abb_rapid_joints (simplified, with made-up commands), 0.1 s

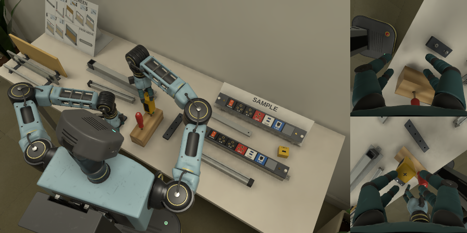R joints 100 2 -82 68 -84 102 33, 483 44 971, -1 -1 -100, -83 -56 1, 42, tips 18 -29 131, 19 30 131, -19 29 131, -19 -29 131. L joints 94 53 -104 128 -95 80 91, 362 159 810, 0 0 -100, 96 27 0, 66, tips 19 41 131, 19 -41 131, -19 -41 131, -19 41 131. Torso joints 590. Base. Camera -153 -324 1902, 51 19 -84, 30 -95 -3
T_ROB_R: MoveAbsJ [100.1,2.1,-82.1,68.0,-83.6,101.8,33.1], v10, fine, tool0;
T_ROB_R: g_MoveTo 42.3;
T_ROB_R: Set_thumb [18.2,-28.9,130.6];
T_ROB_R: Set_index [18.6,29.5,130.8];
T_ROB_R: Set_middle [-18.6,29.5,131.1];
T_ROB_R: Set_ring [-18.6,-29.0,130.6];
T_ROB_L: MoveAbsJ [94.2,53.3,-103.9,128.4,-94.6,80.4,91.0], v10, fine, tool0;
T_ROB_L: g_MoveTo 66.5;
T_ROB_L: Set_thumb [18.6,41.3,131.4];
T_ROB_L: Set_index [18.6,-41.4,131.1];
T_ROB_L: Set_middle [-18.6,-41.5,131.1];
T_ROB_L: Set_ring [-18.6,41.2,131.1];
Set_torso [590.2];
Set_base [0.0,0.0,0.0];

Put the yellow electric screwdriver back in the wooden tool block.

T_ROB_R: MoveAbsJ [101.7,3.3,-81.0,76.3,-80.5,102.5,40.8], v400, fine, tool0;
T_ROB_R: g_MoveTo 42.0;
T_ROB_R: Set_thumb [18.2,-29.4,130.8];
T_ROB_R: Set_index [18.6,29.3,130.8];
T_ROB_R: Set_middle [-18.6,29.9,131.3];
T_ROB_R: Set_ring [-18.6,-29.6,130.8];
T_ROB_L: MoveAbsJ [93.9,53.2,-104.1,128.4,-95.0,80.2,91.0], v20, fine, tool0;
T_ROB_L: g_MoveTo 66.4;
T_ROB_L: Set_index [18.6,-41.1,131.1];
T_ROB_L: Set_middle [-18.6,-41.2,131.1];
Set_torso [592.7];
Set_base [-0.1,-0.1,0.0];
